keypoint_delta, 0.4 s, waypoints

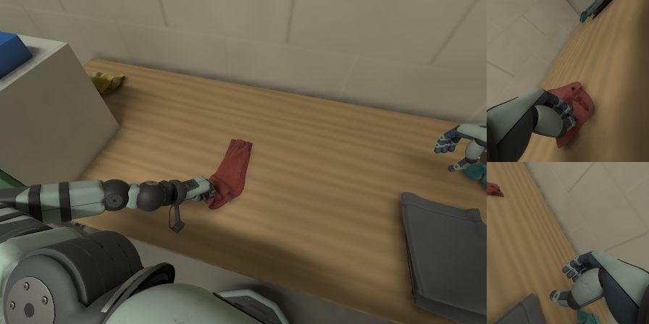R 440 399 296, 0 100 -1, 0 1 100, 36, tips 13 15 104, 18 63 106, 3 63 105, -11 64 102. L -112 634 319, 14 98 13, -75 19 -64, 0, tips 12 -38 101, 17 -49 104, 2 -49 104, -11 -46 103. Base. Head 26 54. Camera 651, 0 81 58, 100 0 0

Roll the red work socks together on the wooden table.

R500500501499500495499500504t500500500i500500500m500500500r500500500 L502501503489501490495502496t505473483i500521490m501509496r500502499 B500500500 E500500
